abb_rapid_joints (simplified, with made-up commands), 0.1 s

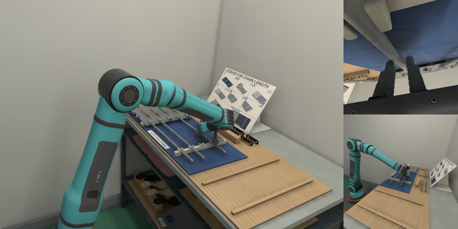R joints -28 14 103 55 69 -109, 615 484 49, -30 71 -64, -92 -39 0, 20. Camera 266 -774 705, 14 90 -40, 99 -13 7
MoveAbsJ [-27.7,14.2,103.0,54.9,69.4,-109.0], v10, fine, tool0;
g_MoveTo 20.0;

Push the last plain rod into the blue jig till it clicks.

MoveAbsJ [-27.3,13.6,102.2,54.4,70.4,-108.1], v40, fine, tool0;
